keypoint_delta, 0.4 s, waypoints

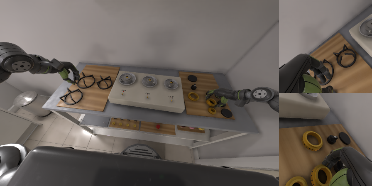R 471 517 314, -1 100 0, -41 0 91, 49, tips 15 15 124, 24 79 125, 7 78 125, -9 40 60, -21 39 54. L -339 351 343, 0 100 0, -10 0 -100, 13, tips 15 -33 124, 24 -61 125, 6 -61 125, -10 -40 66, -21 -39 59. Base. Camera 546, 0 80 60, 100 0 0

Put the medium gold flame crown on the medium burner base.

R447427516494501514506501488t501517497i499491499m500492498r500501498l500500498 L500500499500499501500499501t500500500i500500500m500500500r500500499l501500500 B500500500
